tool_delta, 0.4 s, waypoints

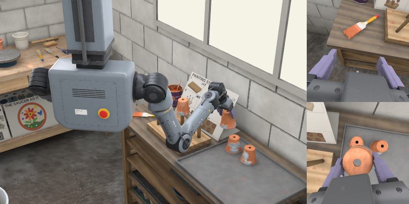R 387 1176 1998, 37 88 29, 76 -12 -63, 65. L -281 1281 2318, 64 65 41, 54 1 -84, 94. Base. Camera 2300, 0 48 88, 100 1 0

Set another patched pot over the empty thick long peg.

R529344465520502484490 L500500500
